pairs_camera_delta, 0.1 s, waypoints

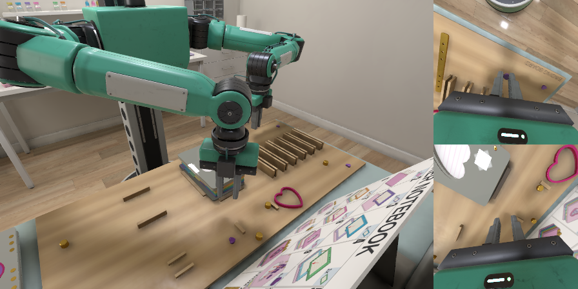R 25 103 507, 0 84 55, 98 11 -17, 23. L 140 -72 822, 1 84 55, 61 -44 66, 12. Base. Camera 449, 0 -84 -55

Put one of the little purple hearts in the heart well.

R: position x=+1 y=+24 z=-22 rotation rx=-0.4 ry=+8.0 rz=+5.1 | L: position x=-16 y=+10 z=-27 rotation rx=-0.2 ry=+10.7 rz=+7.2 grip=-12 | base forward=+0 left=+0 turn_left=+0.1
